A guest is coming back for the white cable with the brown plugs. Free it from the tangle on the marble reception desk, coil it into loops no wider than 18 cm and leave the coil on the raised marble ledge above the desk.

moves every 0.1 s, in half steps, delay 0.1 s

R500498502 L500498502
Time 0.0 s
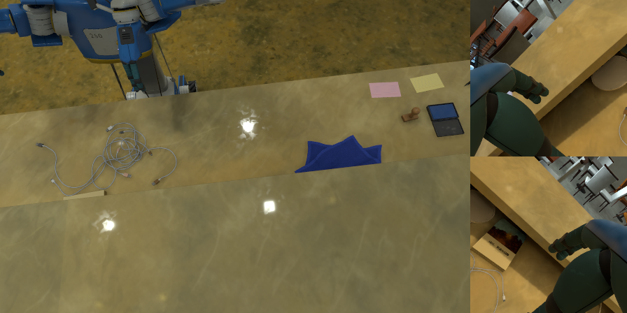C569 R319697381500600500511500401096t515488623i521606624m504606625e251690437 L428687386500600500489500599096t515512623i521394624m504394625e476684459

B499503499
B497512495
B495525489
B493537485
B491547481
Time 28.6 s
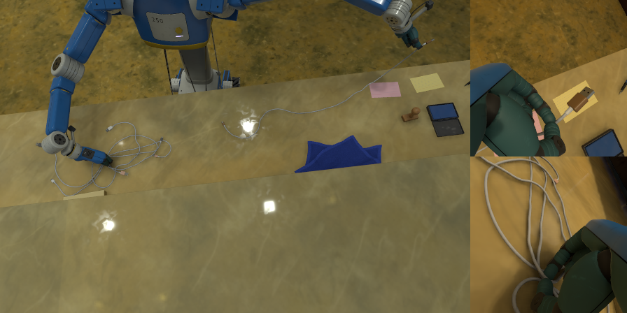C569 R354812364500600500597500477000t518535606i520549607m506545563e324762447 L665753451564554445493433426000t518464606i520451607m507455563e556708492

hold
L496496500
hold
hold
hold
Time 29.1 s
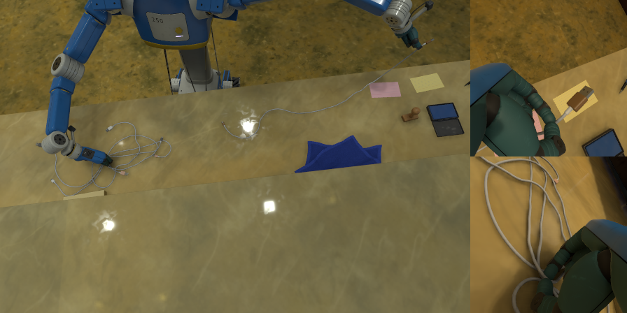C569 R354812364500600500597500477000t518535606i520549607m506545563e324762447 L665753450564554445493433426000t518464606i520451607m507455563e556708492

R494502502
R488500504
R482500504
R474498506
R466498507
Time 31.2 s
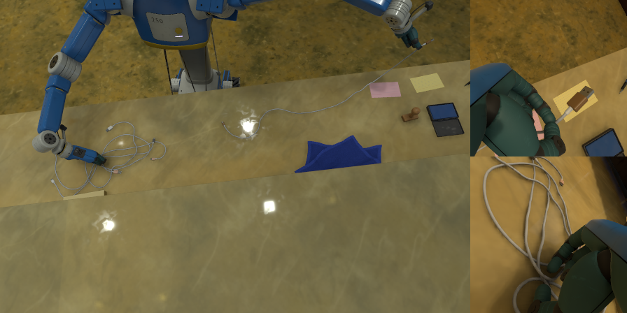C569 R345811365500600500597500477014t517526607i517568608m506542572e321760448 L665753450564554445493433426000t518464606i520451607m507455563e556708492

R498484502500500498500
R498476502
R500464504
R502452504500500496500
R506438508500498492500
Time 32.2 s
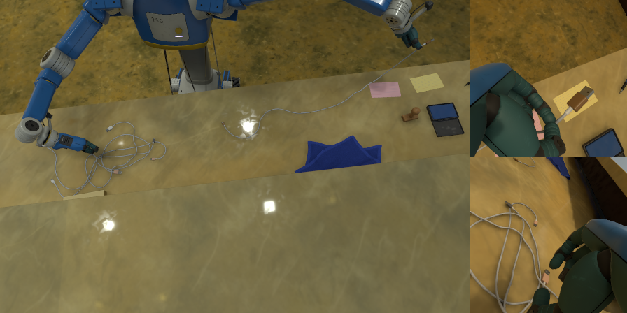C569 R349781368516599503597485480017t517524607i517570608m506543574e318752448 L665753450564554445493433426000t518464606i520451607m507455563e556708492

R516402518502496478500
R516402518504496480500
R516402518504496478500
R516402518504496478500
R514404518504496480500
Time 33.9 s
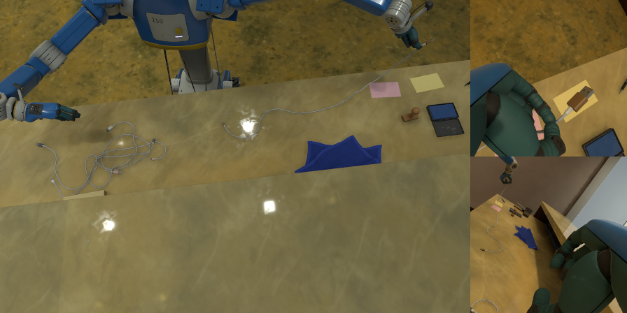C569 R359736376547588510588455485017t517524607i517570608m506543574e318740444 L665753450564554445493433426000t518464606i520451607m507455563e556708492

hold
hold
hold
L498494504498500500500
L496488504496498502500
L492472508490496506500
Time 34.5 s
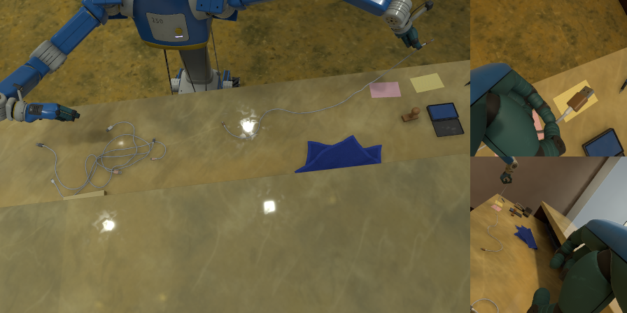C569 R358736376547588510588455485017t517524607i517570608m506543574e318740444 L665753450564554445493433426000t518464606i520451607m507455563e556708492

L486456514484494508500
L482438522478492512500
L476426524472492513500
L474418522470492513500
L472418517472496513500
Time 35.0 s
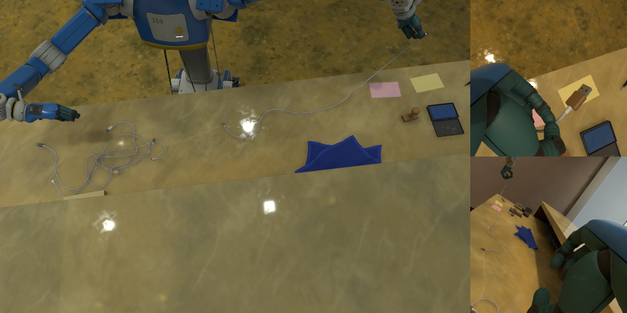C569 R358736376547588510588455485017t517524607i517570608m506543574e318740444 L661738454563549439505420440000t518464606i520451607m507455563e554703499

L464428505476502514500
L454440487480508516500
L447452467484514516500
L441460455488518516500
L437466447492520512500
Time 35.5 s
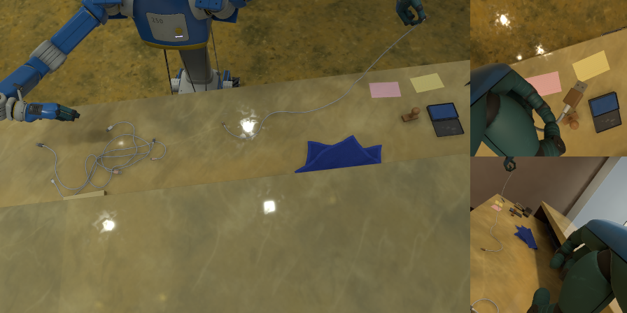C569 R358736376547588510588455485017t517524607i517570608m506543574e318740444 L649722450552544427514411456000t518464606i520451607m507455563e553699504

L435468445494522510500
L437470445496524508500
L437470447496524506500
L437470445498526504500
L443472445498526502500
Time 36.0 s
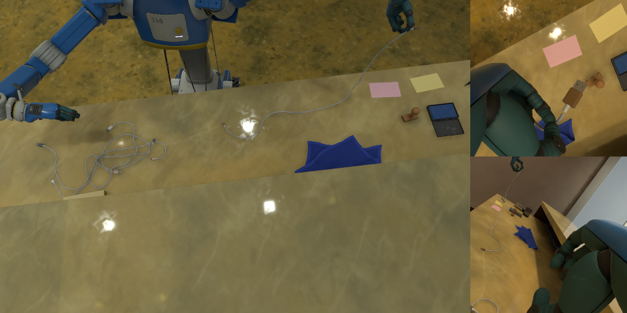C569 R358736376547588510588455485017t517524607i517570608m506543574e318740444 L631715434533544417512411457000t518464606i520451607m507455563e552698504

L457482443500526496500
L471494445500526488500
L489506446500526482500
L501514448502526480500
L505518446502528478500
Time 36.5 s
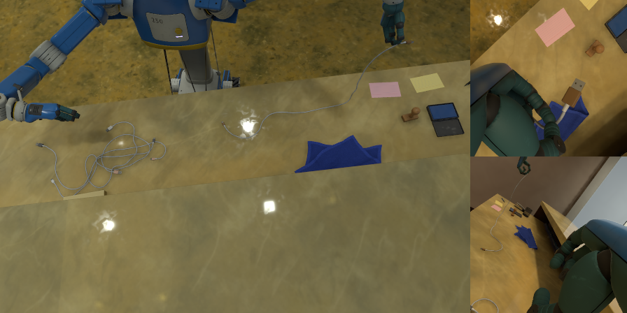C569 R358736376547588510588455485017t517524607i517570608m506543574e318740444 L623713419516543411493411455000t518464606i520451607m507455563e553700497

L505518444502528478500
L501518446502528478500
L495518448502530478500
L491518450502530480500
L487518450504530482500
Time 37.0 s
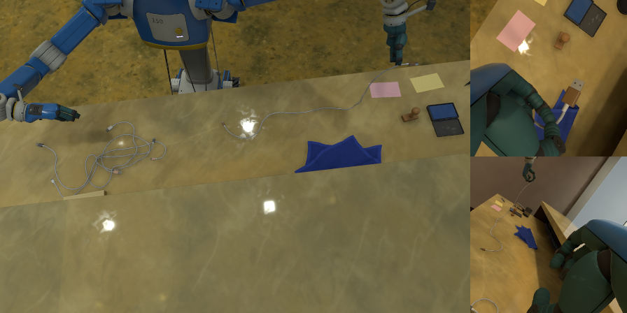C569 R358736376547588510588455485017t517524607i517570608m506543574e318740444 L623719403500545411464417458000t518464606i520451607m507455563e555704487

L483518450504530482500
L479518450504530482500
L477516456504530482500
L475516458504530482500
L471516459504532484500
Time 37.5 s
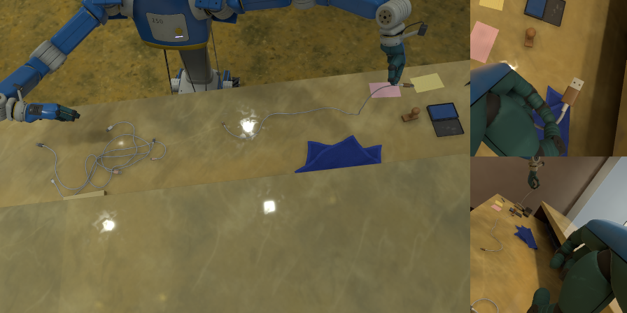C569 R358736376547588510588455485017t517524607i517570608m506543574e318740444 L618725390482550415440426468000t518464606i520451607m507455563e555708479

L467516461506532486500
L465516463506532486500
L463516465508532486500
L461516469508532486500
L458514473508532488500e494502476
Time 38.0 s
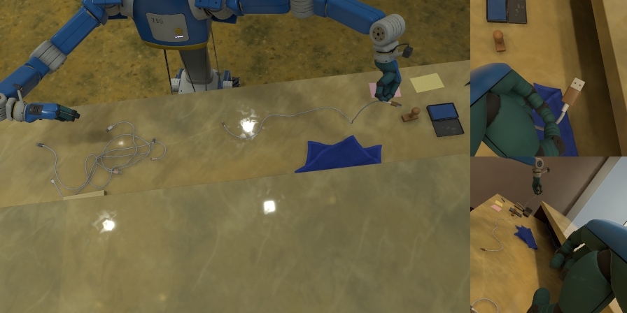C569 R358736376547588510588455485017t517524607i517570608m506543574e318740444 L609731379466559427424437484000t518464606i520451607m507455563e553711472

L458514477508532488500
L456514479508532488500
L456516481510534490500
L456514483512534490500
L456514487510532490500
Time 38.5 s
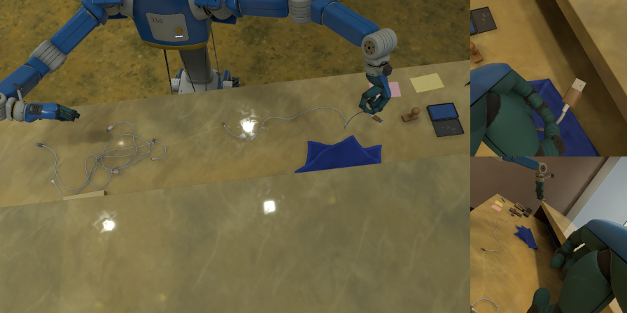C569 R358736376547588510588455485017t517524607i517570608m506543574e318740444 L597737373452569446416445504000t518464606i520451607m507455563e552712467

L454516489510532492500
L456514495512532492500
L456512497512534492500
L456514497512534494500
L456512499512534494500
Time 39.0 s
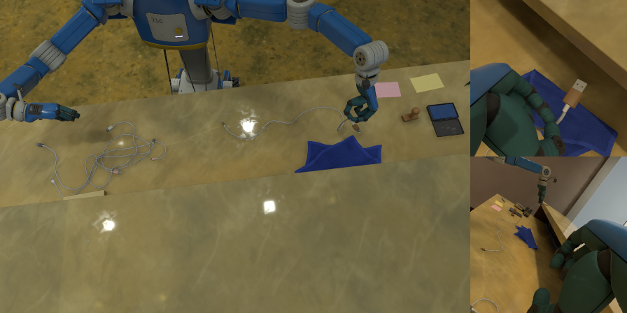C569 R358736376547588510588455485017t517524607i517570608m506543574e318740444 L586742372445578470417450525000t518464606i520451607m507455563e550714463

L456512503512532494500
L458514505512534494500
L460514509512534496500
L458514509512534496500
L460514511512532496500
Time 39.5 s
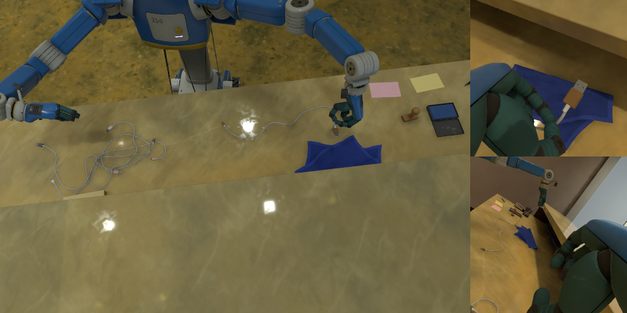C569 R358736376547588510588455485017t517524607i517570608m506543574e318740444 L575747373443582497425450544000t518464606i520451607m507455563e549715460

L462514513514532496500
L462512515514534498500
L464512517512534498500e494498488
L466514519512534498500
L468514521512534500500
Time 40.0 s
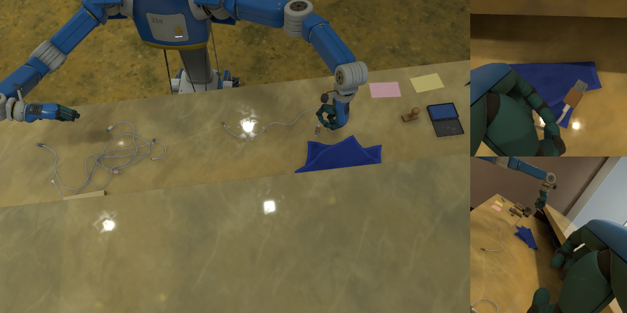C569 R358736376547588510588455485017t517524607i517570608m506543574e318740444 L565752377449583524440446559000t518464606i520451607m507455563e548715458

L468514523512534500500
L468514523510534500500
L470514525508534500500
L471514527508534502500
L473514530508536502500
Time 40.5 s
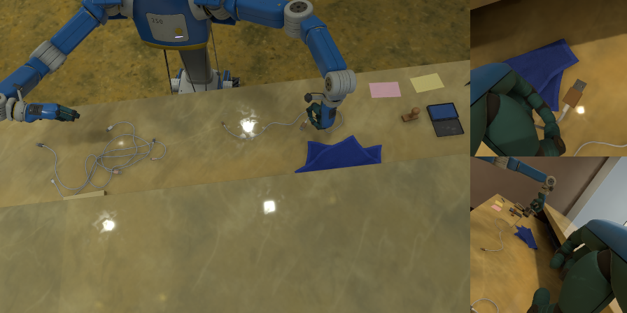C569 R358736376547588510588455485017t517524607i517570608m506543574e318740444 L558756384460579546461440569000t518464606i520451607m507455563e549717459

L475514530506536502500
L477514532506534504500
L479514534506534504500
L479516536506536504500
L481516538506536504500
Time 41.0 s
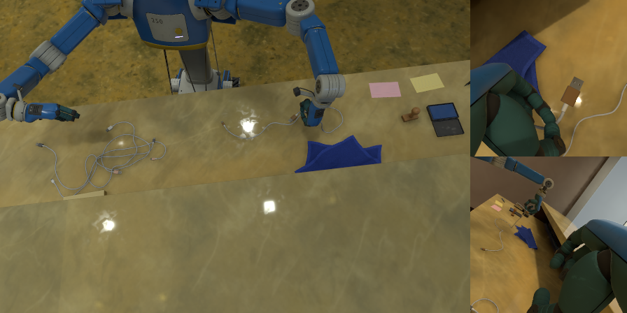C569 R358736376547588510588455485017t517524607i517570608m506543574e318740444 L552761392476575562486435574000t518464606i520451607m507455563e551717463

L485516538506534504500
L487516538508534504500
L491516540508534504500
L493514540506532504500
L496508526504520504500
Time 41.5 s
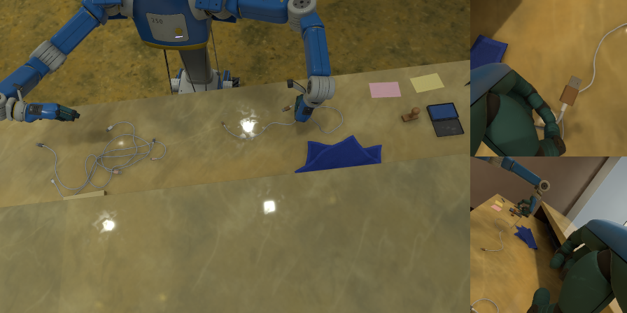C569 R358736376547588510588455485017t517524607i517570608m506543574e318740444 L550766403495570571513430570000t518464606i520451607m507455563e553717468

hold
L498498502
L498496502500500500500
hold
hold
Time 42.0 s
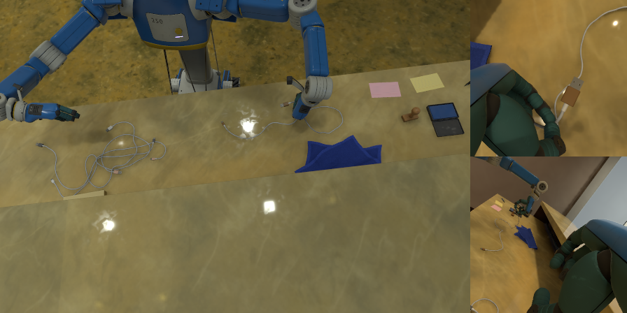C569 R358736376547588510588455485017t517524607i517570608m506543574e318740444 L550767405499569572518429568000t518464606i520451607m507455563e553717468

hold
hold
L500506520502516502500
L499516540506530504500
L503520548508536504500
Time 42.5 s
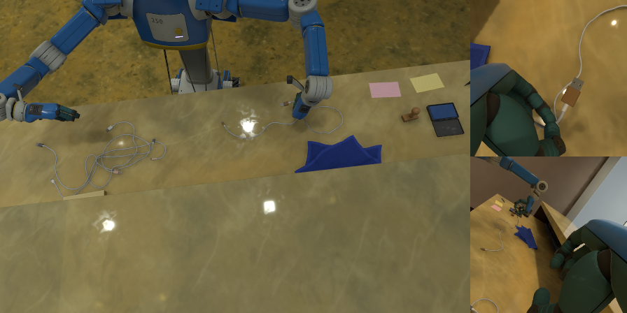C569 R358736376547588510588455485017t517524607i517570608m506543574e318740444 L550768407504568573524429566000t518464606i520451607m507455563e554717470

L507518544508534506500
L511520542508534506500
L515522542506534506500
L519522542504534508500
L521522542504534508500
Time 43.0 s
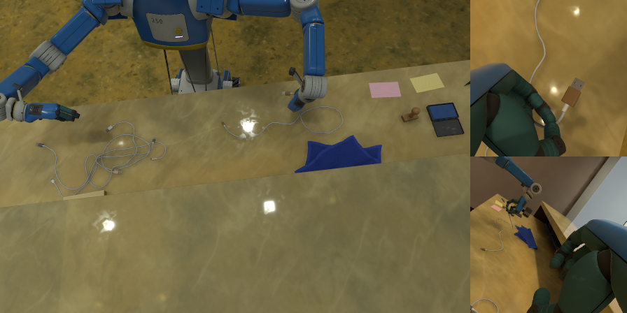C569 R358736376547588510588455485017t517524607i517570608m506543574e318740444 L554775419524564573547427550000t518464606i520451607m507455563e556715476

L525522540502536508500
L529524537500534508500
L533526531498534508500
L538526527496534508500
L538526521494536508500
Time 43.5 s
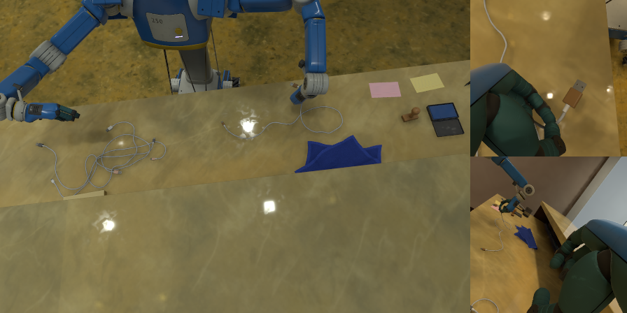C569 R358736376547588510588455485017t517524607i517570608m506543574e318740444 L563782427541567562566431531000t518464606i520451607m507455563e556713482

L538524517494534508500
L538526513492534506500
L536524507492534506500
L534524501492536506500
L532524497490536506500
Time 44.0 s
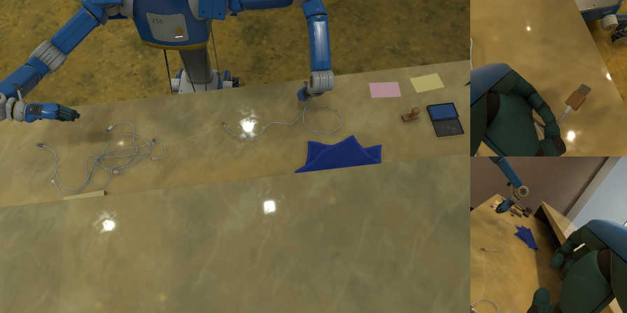C569 R358736376547588510588455485017t517524607i517570608m506543574e318740444 L574790430553573542577437512000t518464606i520451607m507455563e556712484

L528524495490534504500
L526522492492534504500
L522520490494536504500
L518520490494536506500
L514520490494534506500
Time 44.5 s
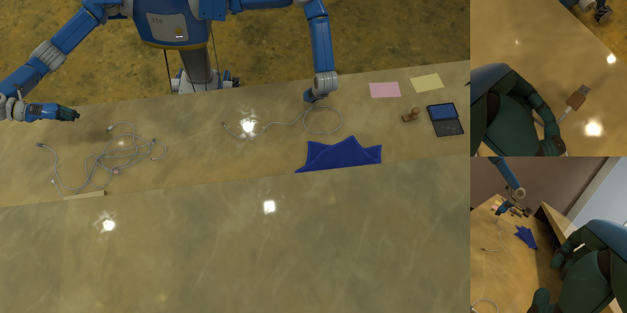C569 R358736376547588510588455485017t517524607i517570608m506543574e318740444 L582797426560578518580441490000t518464606i520451607m507455563e557713484

L512520492494534504500
L510520494496536504500
L508520494496536506500
L506516494496536506500
L506514494496536504500
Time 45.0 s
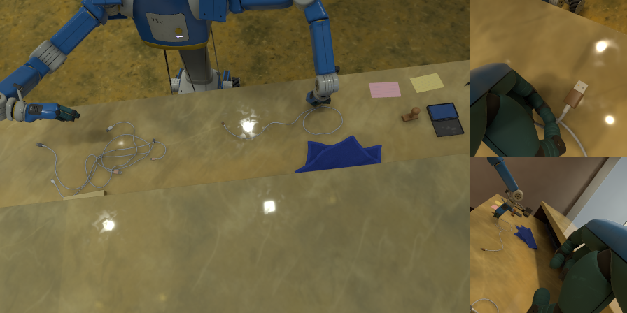C569 R358736376547588510588455485017t517524607i517570608m506543574e318740444 L585804423557582495576445467000t518464606i520451607m507455563e557715484

L506510496498536504500
L506504496498536504500
L504500496496536504500
L502498496496534506500
L500496498498534506500
